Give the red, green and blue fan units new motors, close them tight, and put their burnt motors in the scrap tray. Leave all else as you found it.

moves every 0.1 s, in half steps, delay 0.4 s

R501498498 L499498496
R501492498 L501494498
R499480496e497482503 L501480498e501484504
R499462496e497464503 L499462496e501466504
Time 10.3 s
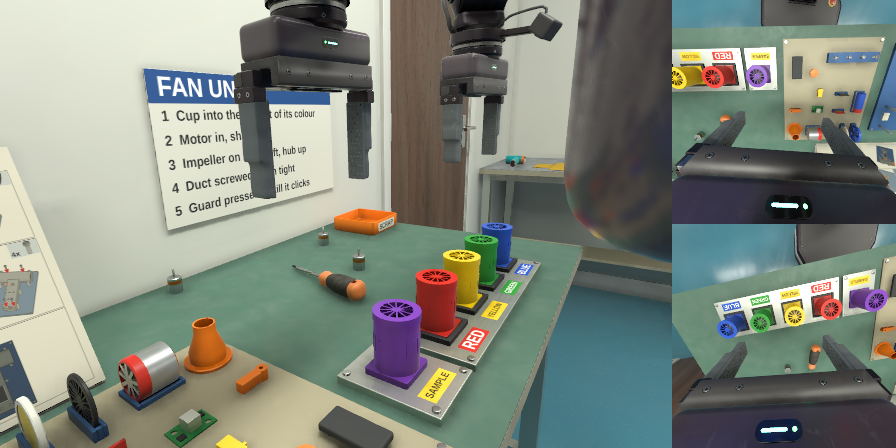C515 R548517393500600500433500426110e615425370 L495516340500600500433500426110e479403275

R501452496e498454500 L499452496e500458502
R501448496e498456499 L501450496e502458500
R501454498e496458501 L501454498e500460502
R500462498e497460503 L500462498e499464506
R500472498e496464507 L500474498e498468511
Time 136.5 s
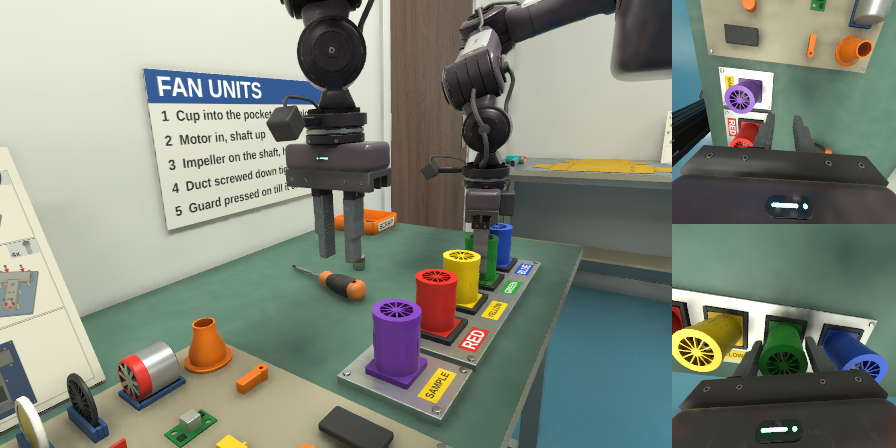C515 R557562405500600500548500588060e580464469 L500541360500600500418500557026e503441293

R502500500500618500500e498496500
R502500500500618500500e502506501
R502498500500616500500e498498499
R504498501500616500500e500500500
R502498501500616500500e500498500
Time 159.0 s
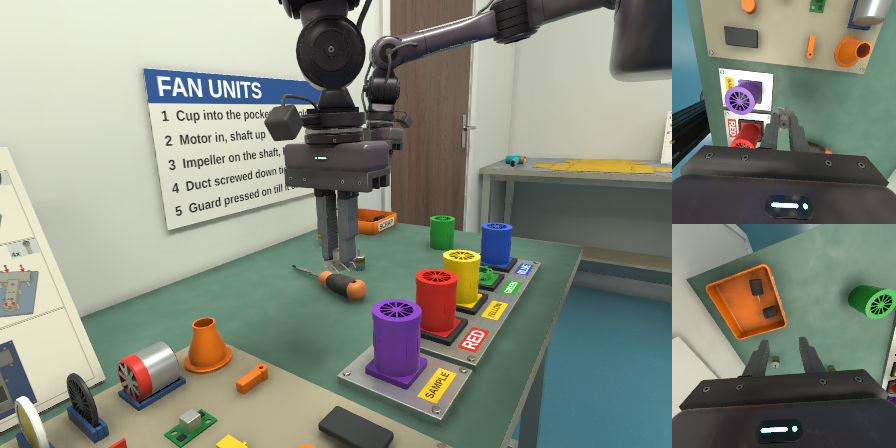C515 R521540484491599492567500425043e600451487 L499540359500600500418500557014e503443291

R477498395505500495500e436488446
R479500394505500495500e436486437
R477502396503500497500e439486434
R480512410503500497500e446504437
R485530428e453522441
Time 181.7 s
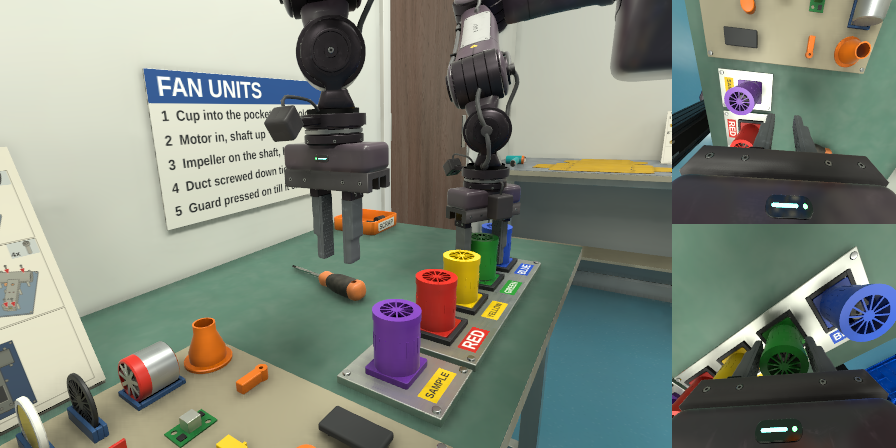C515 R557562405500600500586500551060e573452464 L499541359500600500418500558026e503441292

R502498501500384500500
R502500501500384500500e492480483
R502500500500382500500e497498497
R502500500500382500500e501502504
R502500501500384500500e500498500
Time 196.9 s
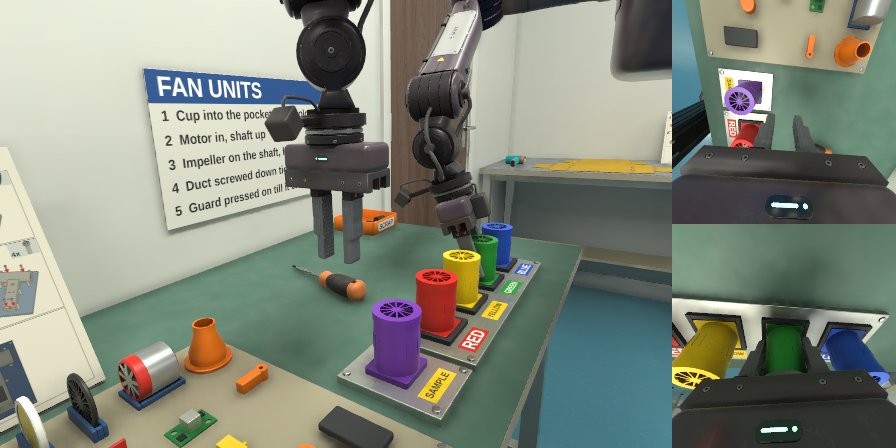C515 R558565405531594485543500590049e570449460 L499541359500600500418500558026e503441292

R504500501500604500500e571534571
R502500501500606500500
R502500501500602500500
R504500501500592500500
R504500501500580500500e549526525
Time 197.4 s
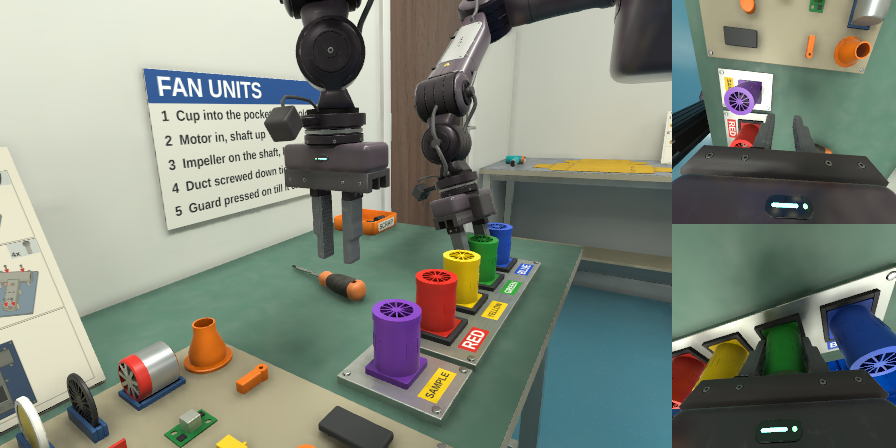C515 R557565405519594472583500555049e578453471 L499541359500600500418500558026e503441292

R504500501500566498500
R504500501500554498500
R504500501500544498500
R504500501500536500500
R504500499500522500500
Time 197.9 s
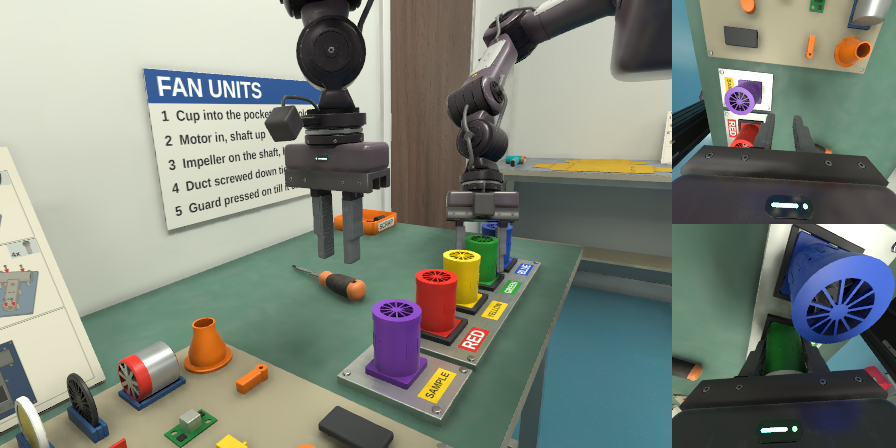C515 R557565405490594467596501472049e597462484 L499541359500600500418500558026e503441292

hold
R504500499500508500504
hold
hold
hold
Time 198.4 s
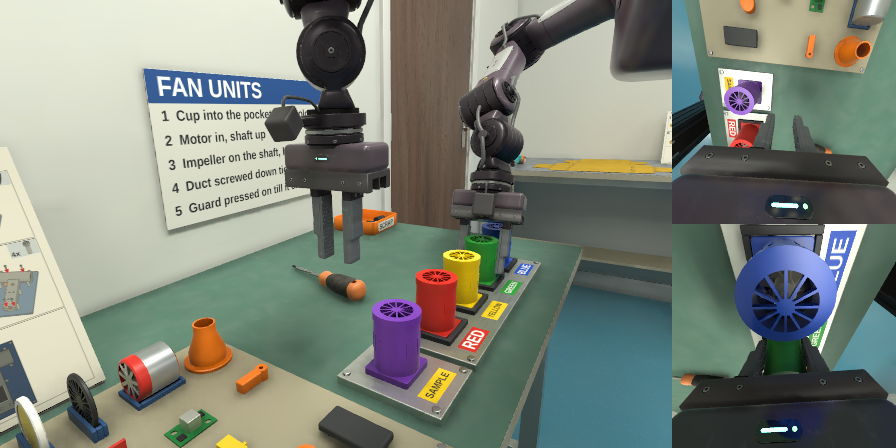C515 R557565405482594471585500447049e602466485 L499541359500600500418500558026e503441292

hold
hold
R504500499500506500517
hold
hold
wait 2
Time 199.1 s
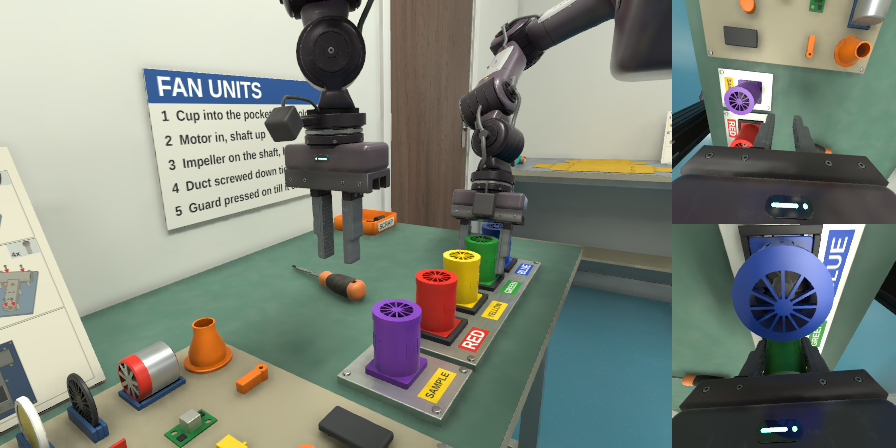C515 R557565405481594471585500447049e602466485 L499541359500600500418500558026e503441292

hold
R502482500
R502462500e497476505
R502432500e498458511
R505410503e505448513
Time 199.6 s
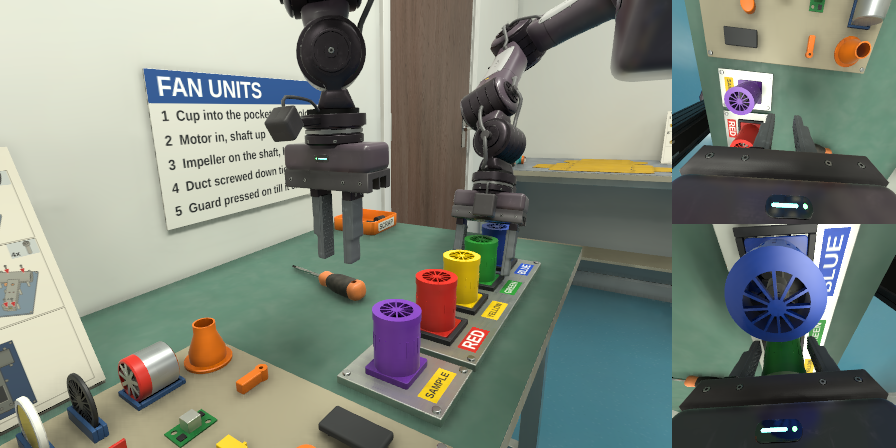C515 R558565405481594472583500444066e602467485 L499541359500600500418500558026e503441292

R513412513500504500500e520448516
R523428529500512500500e542454523
R539454552500522500500
R552482572500528500500
R552508570500526500500
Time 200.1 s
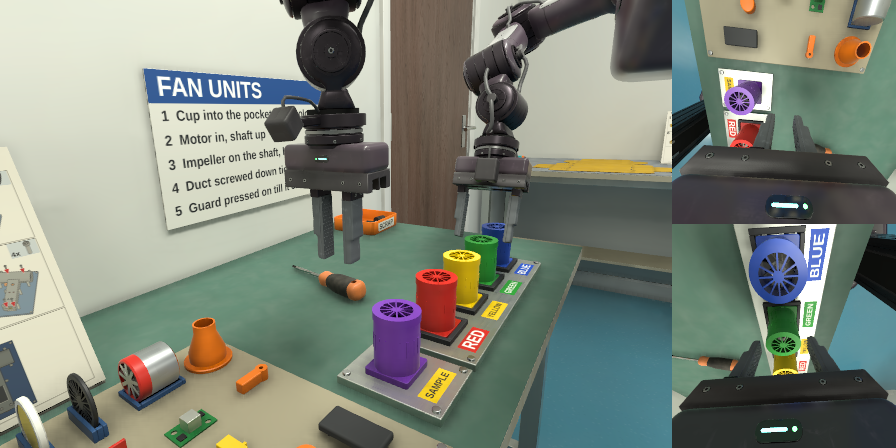C515 R558549406480594472583501444066e602458487 L499541359500600500418500558026e503441292

R542526554500520500500
R523532529500512498500
R509528510
R500518502
hold
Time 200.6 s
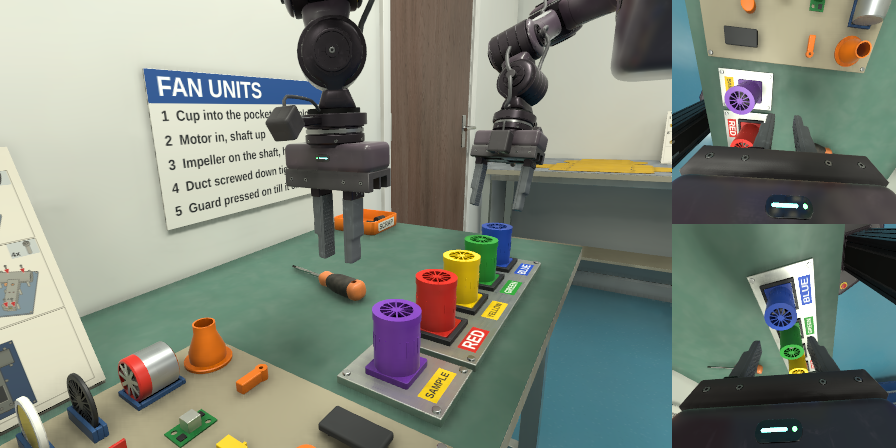C515 R569542421475594477569501428066e625452494 L500540360500600500418500558026e503441292

hold
R504498499
hold
hold
R504510499
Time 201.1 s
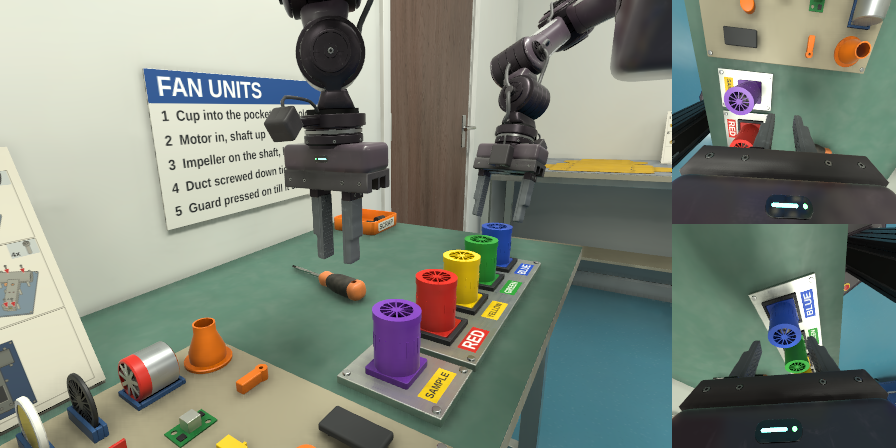C515 R570547424475594477567500425066e632455495 L499541359500600500418500558026e503441292

R504524499500502502500e498508500
R504540499e493516498
R504552499500500500500e489524496
R504556499e489526496
R502552500
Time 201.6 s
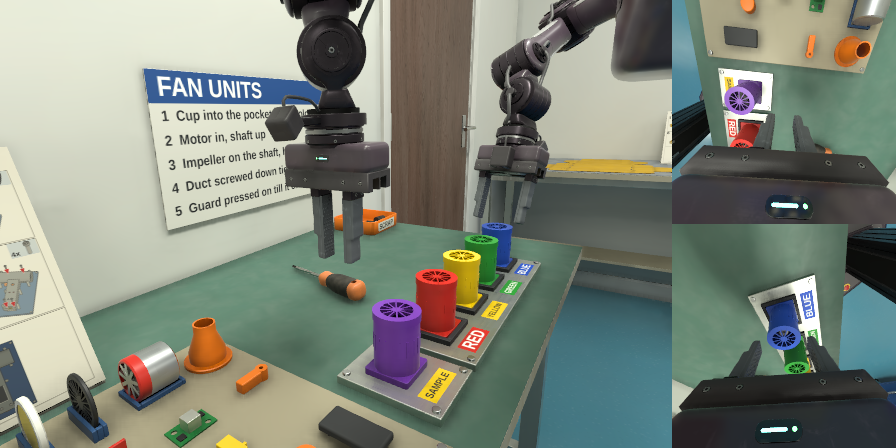C515 R571549424475594477566500425066e632455495 L499541359500600500418500558026e503441292

R502538500
R502522500
R502510500
hold
hold
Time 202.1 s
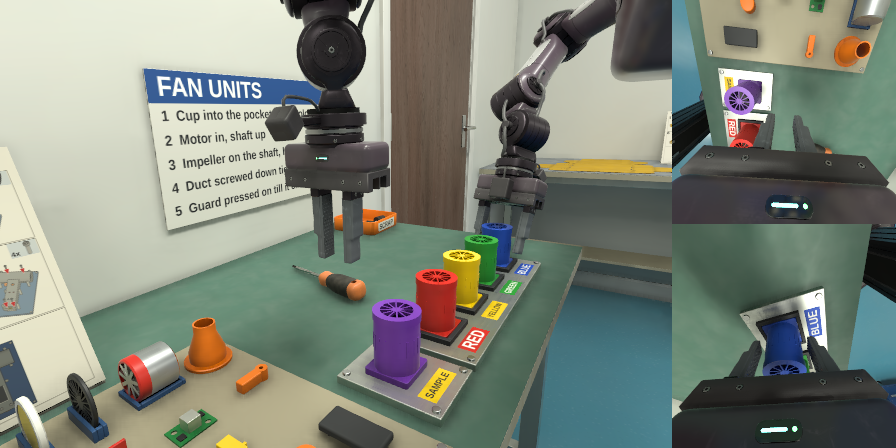C515 R571563424475594477566500425066e629461494 L499541360500600500418500558026e503441292

R502498500500500500477
hold
hold
hold
hold
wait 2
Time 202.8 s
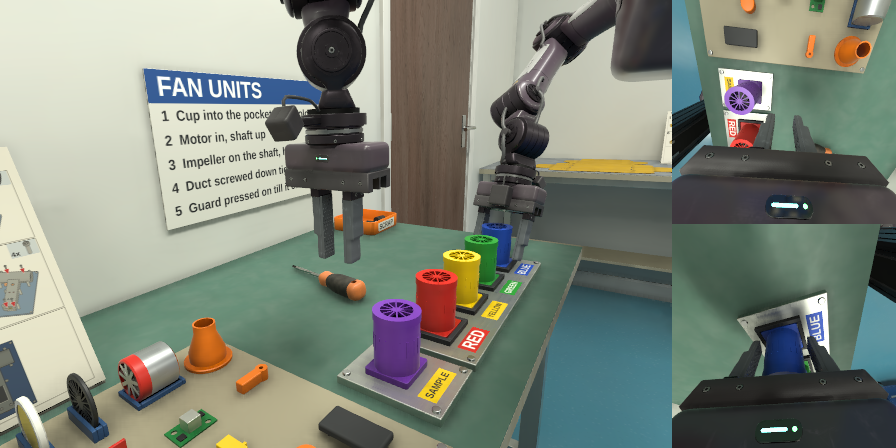C515 R571565424475594477566500425066e629463493 L499541359500600500418500558026e503441292

hold
R502498500500488502493
R502498500500474502504
R501500498500462500500
R501500498500448500500
R501500498500434500500e457478500
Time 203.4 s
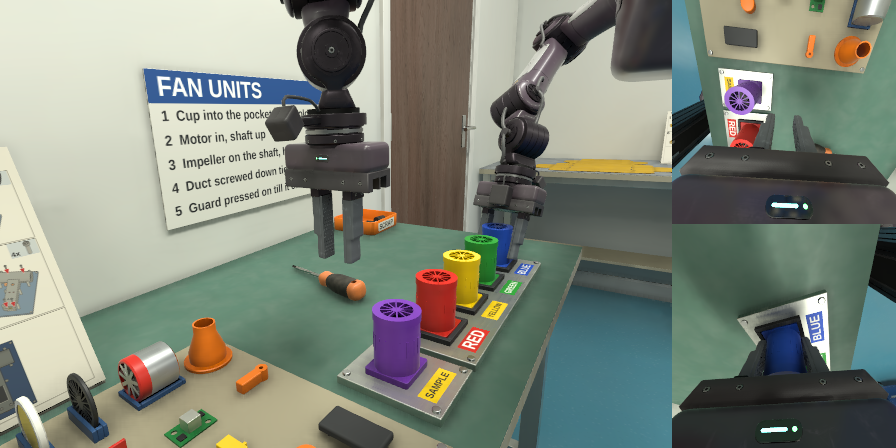C515 R571565424475594477567500426049e629463493 L499541359500600500418500558026e503441292

R503500497500422500500
R503500497500408500500
R503498497500400500500e415478481
R503498497500396500500
R503498497500396500500e396474459
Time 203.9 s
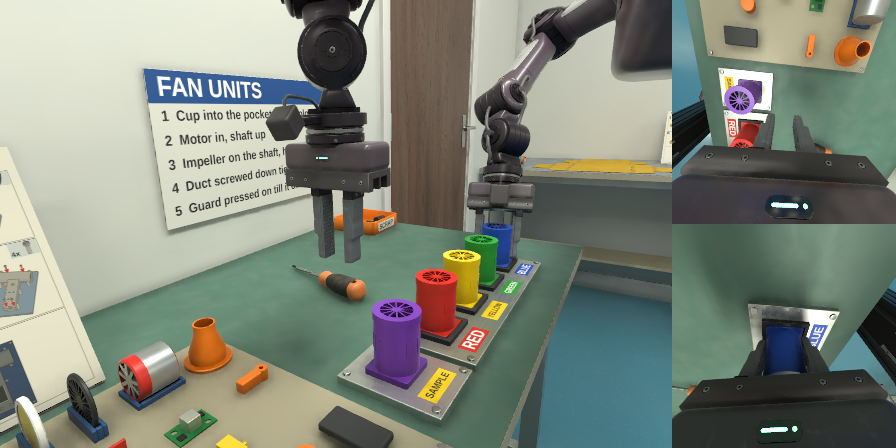C515 R571565424488594468594500465049e623460493 L500540360500600500418500558026e503441292

R503498497500406500500
R503498497498424500511
R503500497498456500500
hold
R504500499500498500500
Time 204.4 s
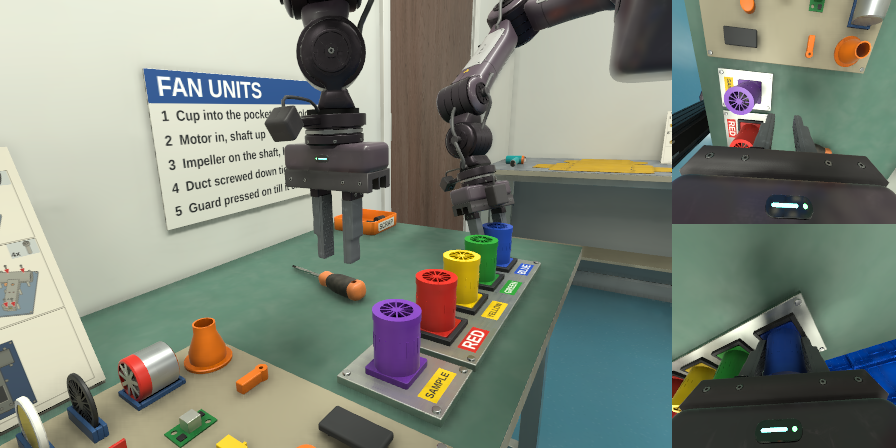C515 R571565424520594472582500557049e600453487 L499541360500600500418500558026e503441292

hold
hold
hold
R502498500
hold
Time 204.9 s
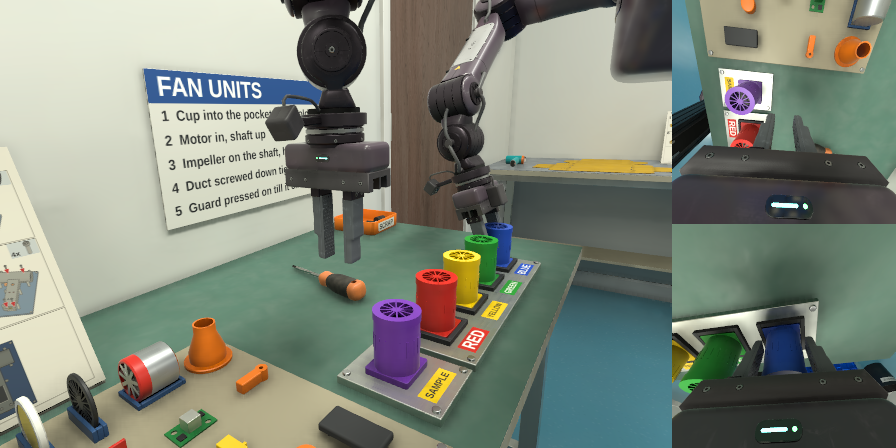C515 R571565424527594478563499577060e590451481 L500540359500600500418500558026e503441292

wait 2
R502498500503522503500
R502498500506548509500
R504498499513572509500
R504496501516592508500e571536532
R502496501518600508500
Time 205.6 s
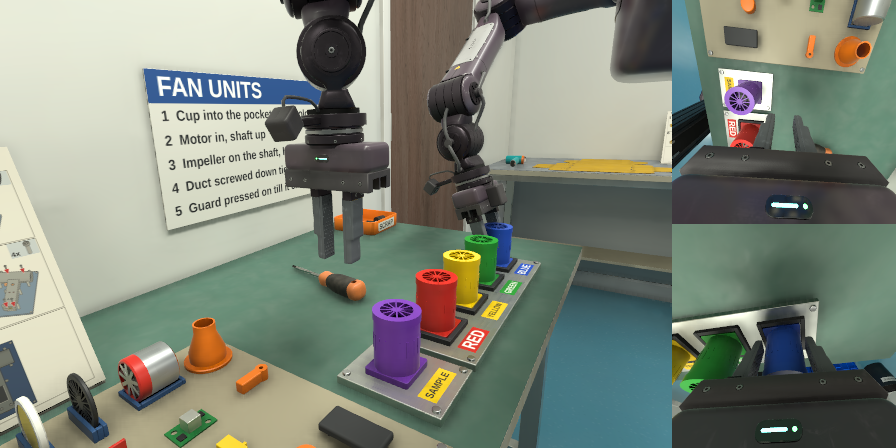C515 R571565424527594478564500577060e590451481 L499541359500600500418500558026e503441292

R502496501521602503500
R500496500520602497500e497520495
R500496498519602495500
R500496500519602491500
R502496500516604488500e460520479
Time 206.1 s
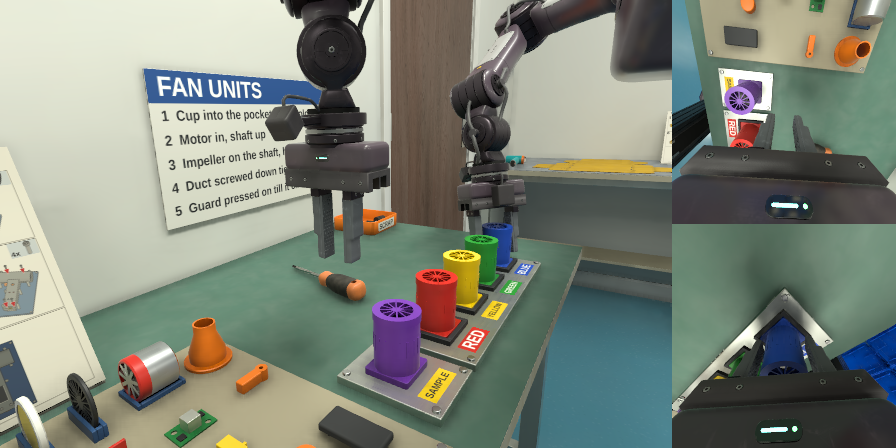C515 R571564424503598480599500516060e606457489 L500540360500600500418500558026e503441292

R504498499508604492500e472508484
R502500500501602498500
R504500501500602500500e508516498
R504500501500600500500
R502498500500582500500
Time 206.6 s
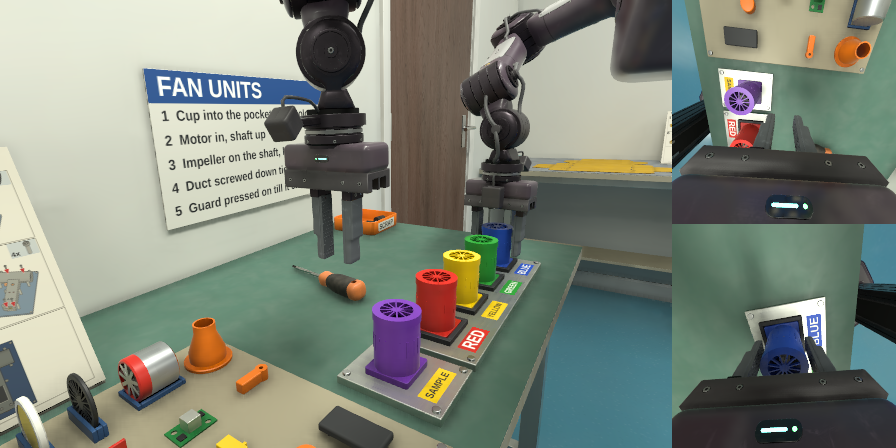C515 R571563424499600499568500427060e601463486 L499541359500600500418500558026e503441292

R502498500500558500486
R502500500500532500500
hold
hold
hold
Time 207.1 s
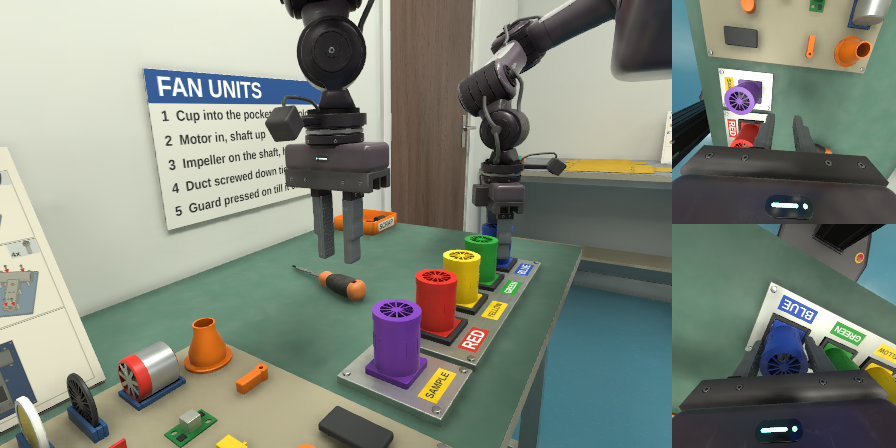C515 R571563424500600500483500401060e602468485 L499541359500600500418500558026e503441292

hold
hold
hold
R502498501500450500500e492484502
R502498501500400500500
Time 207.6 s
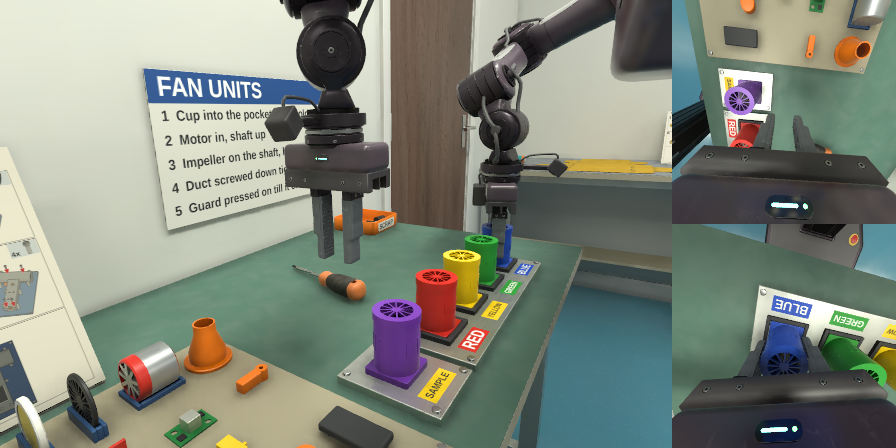C515 R571563424500600500470500405051e603469485 L499541359500600500418500558026e503441292

R502498500500384500500
R504498499500384500500e483474498
R504498499500384500500
R504498499500382500500e481470496
R503498497500382500500
R503498497500382500500
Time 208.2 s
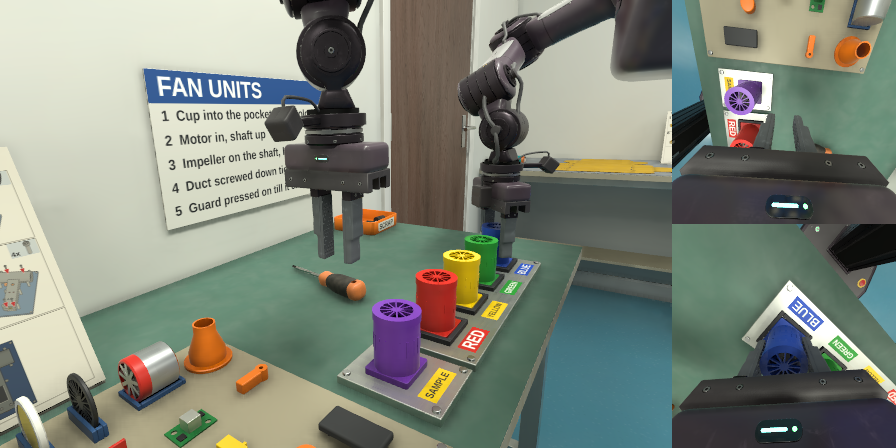C515 R571563424500600500529500404051e600465485 L499541359500600500418500558026e503441292

R504498499500382500500e482472492
R504498499500384498500
R503498497500384498500
R501498498498382500500e480468486
R504498499498382500500e492482492
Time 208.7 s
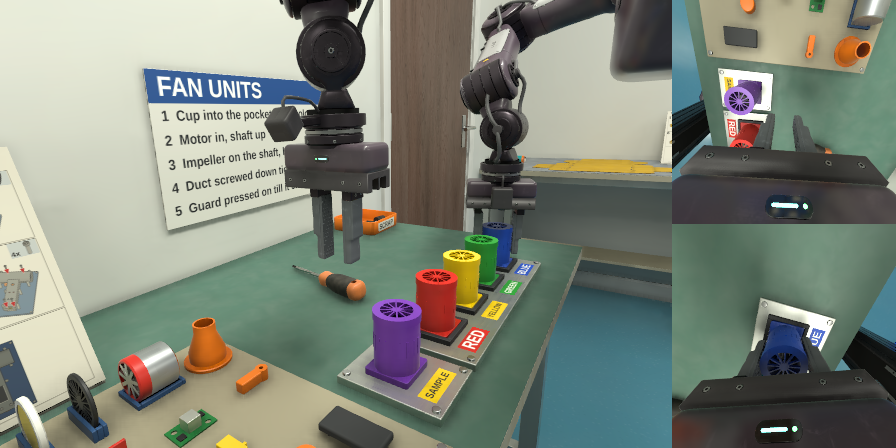C515 R571563424500600500599500484051e595458484 L499541359500600500418500558026e503441292

R504498499500384500500
R504500499500384500500e500502502
R502500500500382500500
R504500499498382500500e505502505
R504498499500382500500e502502501
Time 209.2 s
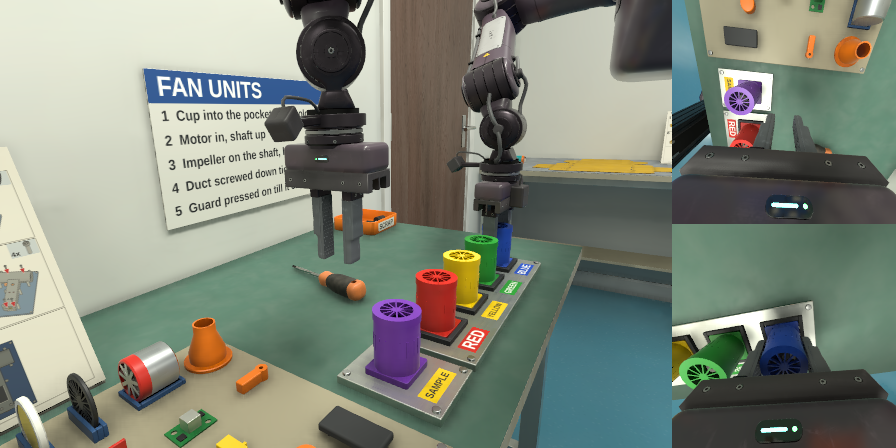C515 R571563424500600500557500582051e590450481 L499541359500600500418500558026e503441292

R504498499500384500500e503504503
R502500500500384500500
R504498499500382500500e500498502
R504498499500382500500e505504503
R502500500498382499500e508506506
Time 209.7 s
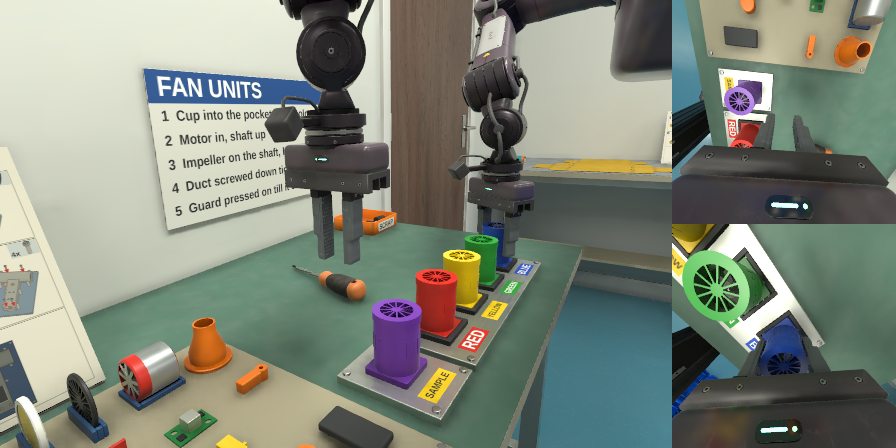C515 R571563424500600501451500587051e590450481 L499541359500600500418500558026e503441292

R502498500498384499500
R502498500500384500500
R502498500500390500510
R504498499500432500500
R504498499500478500500
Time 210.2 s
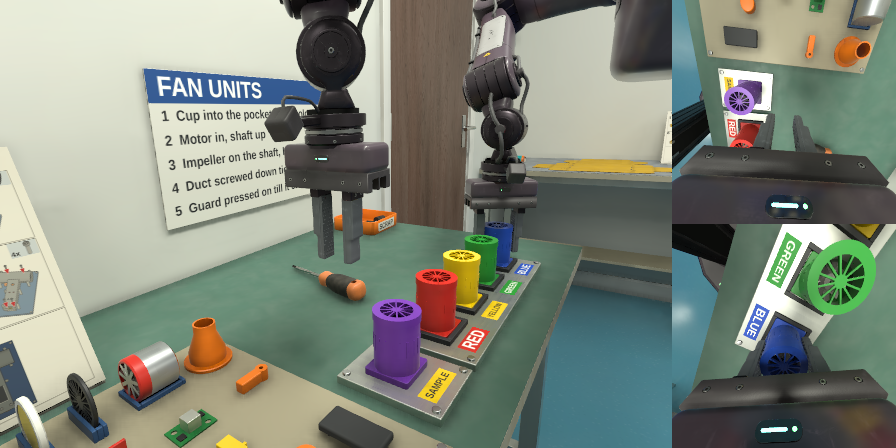C515 R571563424500600500400500494051e590450481 L499541359500600500418500558026e503441292

R502500501500496500500
hold
hold
hold
R502498500500550500500
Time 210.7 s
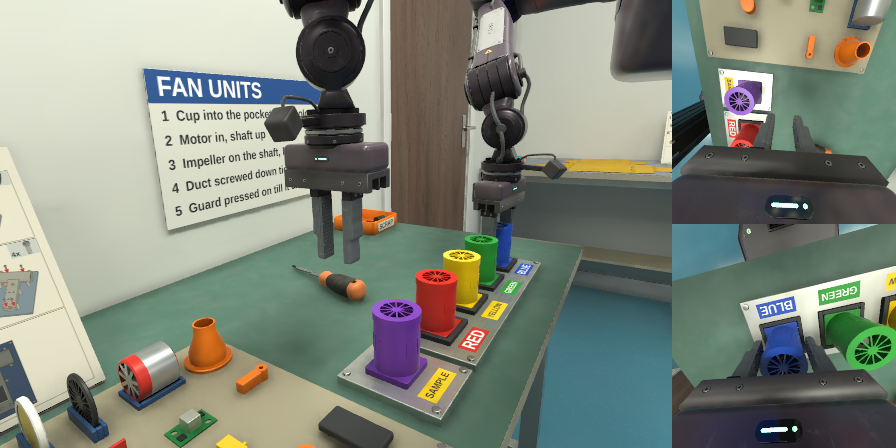C515 R571563423500600500431500428061e587445478 L499541359500600500418500558026e503441292

R502498500500600500500
R502500501500616500500
R502500501500618502500
R502500500500618502500
R502498500500616500500
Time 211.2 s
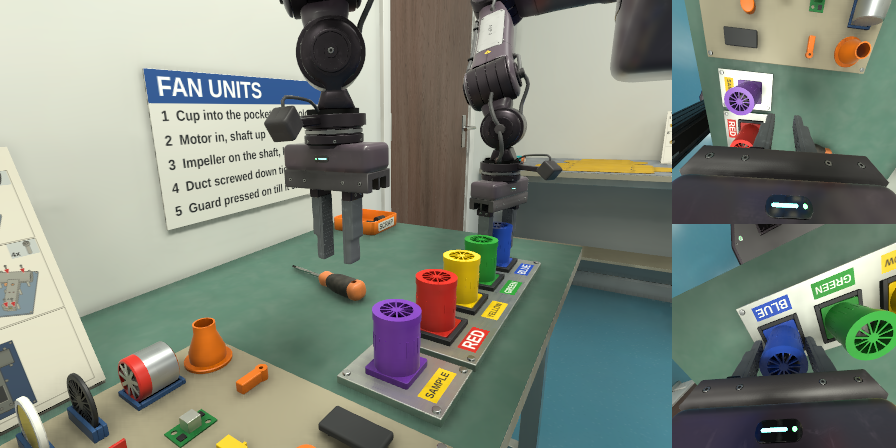C515 R571563423500600500415500448061e587447479 L499541359500600500418500558026e503441292

R502498500500616500500e516522508
R502500500500616500500
R504500499500618500500
R502500500500618500500
R502500501500616500500
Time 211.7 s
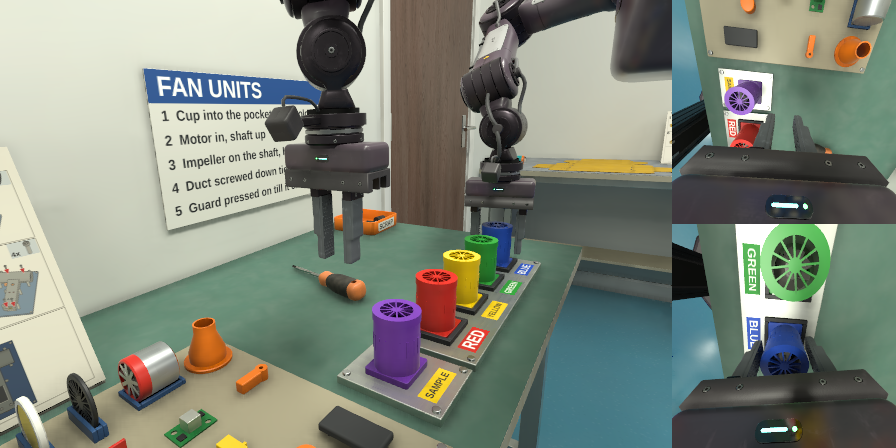C515 R571562424501600500416500554061e594456483 L499541359500600500418500558026e503441292

R502498501500616500500e515518503
R502498500502616500500
R502500500502616500500
R502500500500618502500
R502500500500618502500
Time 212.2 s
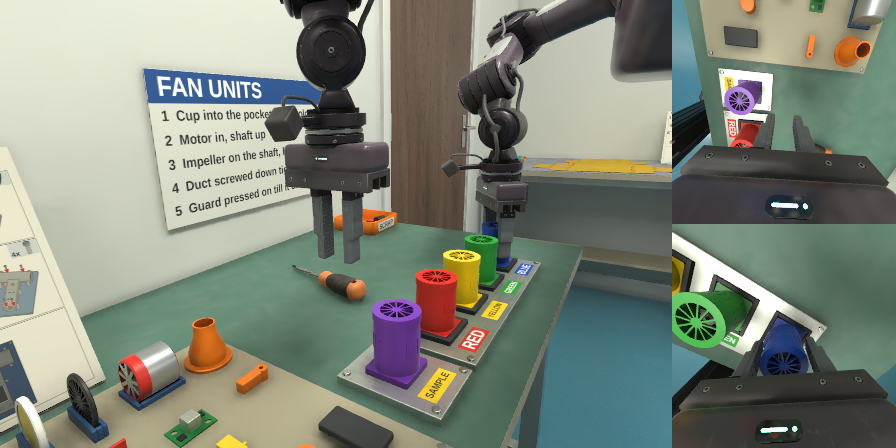C515 R571563424501600499512501599061e599463485 L499541359500600500418500558026e503441292

R504500499500616500500e502502501
R502498500500618500500e494492499
R502498500500618500500
R502500500500616500500e498498500
R502500500500616500500
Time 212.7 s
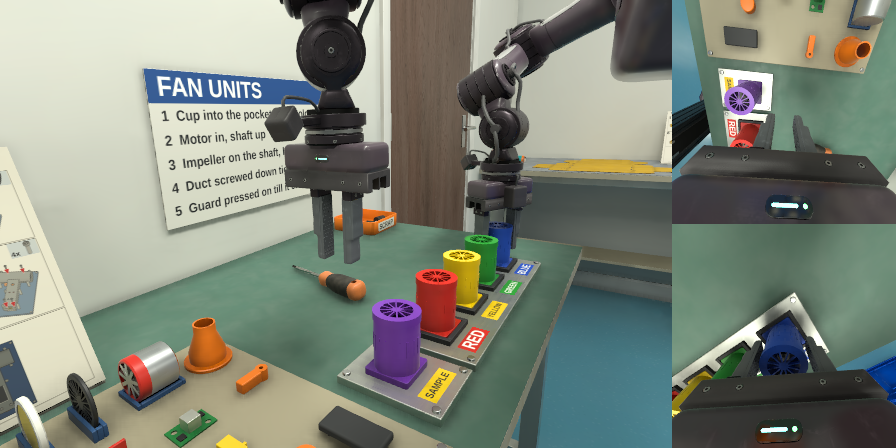C515 R571563424500600500595500532061e604469485 L499541359500600500418500558026e503441292

R502498500500618500500e499496502
R504500501500618500500e498496500
R502498500500616500500
R502498500500616500500e510516500
R502500501500610500485
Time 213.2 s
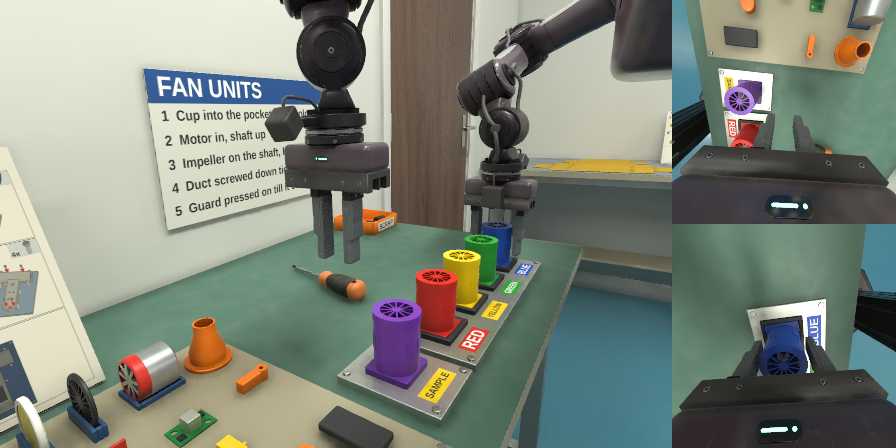C515 R571563423500600500570500429061e603469485 L499541359500600500418500558026e503441292

R502500501500568500500
R502500501500522500500
hold
hold
hold
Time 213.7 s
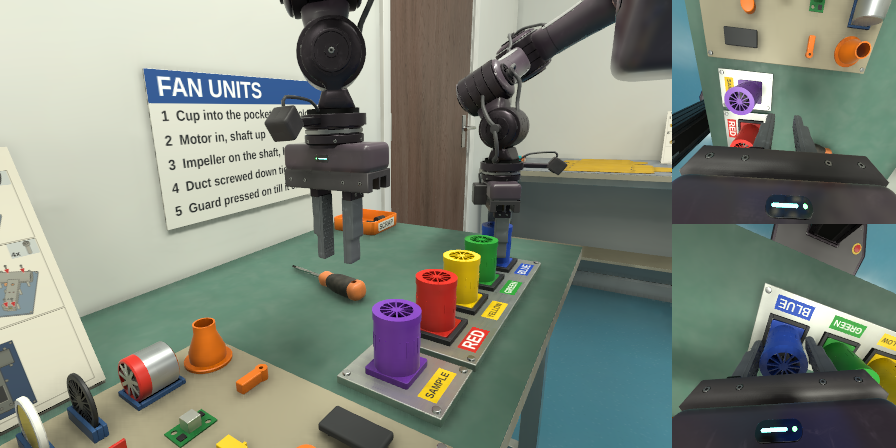C515 R571563424500600500474500404061e605472485 L499541359500600500418500558026e503441292

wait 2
R502500500500450500500
R502498500500400500500e486480501
R502498500500384500500
R502498500500384500500e486478501
R501498498500384500500
R501500498498382500500e484472500
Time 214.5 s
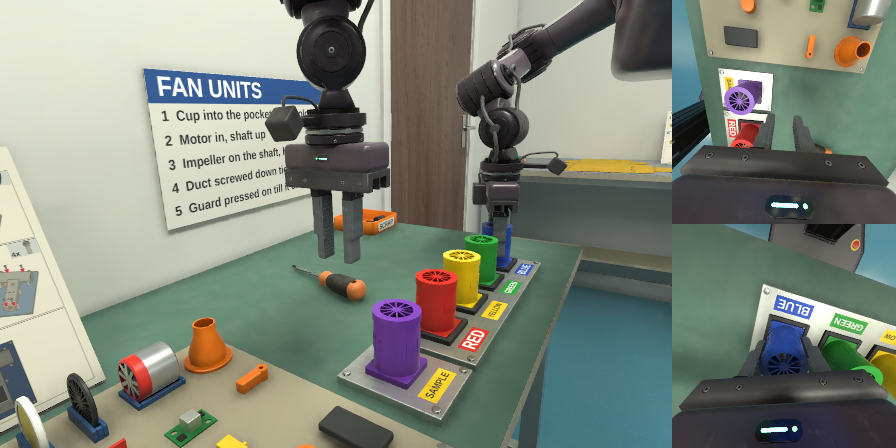C515 R571563424500600500485500401051e605472485 L499541359500600500418500558026e503441292

R503500497498382500500
R504500499500384500500
R504500499500382500500
R504500499500382500500e480472494
R504500499500382500500
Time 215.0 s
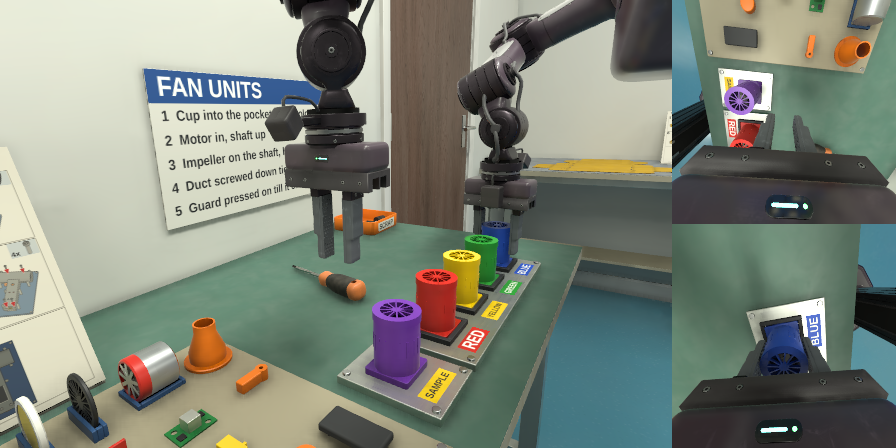C515 R571562424500600500582500443051e601465485 L499541359500600500418500558026e503441292

R504500499500382500500
R504500499500384500500
R504500499500384500500e477470489
R504500499500382500500
R504500499500382500500
